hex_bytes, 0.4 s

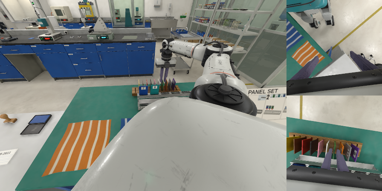R 152 433 661, 0 100 0, 100 0 8, 18. L -377 211 -79, 0 100 0, -47 0 -88, 128. Base. Head -62 42. Camera 549, 0 67 74, 100 0 0

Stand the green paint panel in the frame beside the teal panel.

7FD8019047FA7FA804DC3800800800800800800000800800800800800
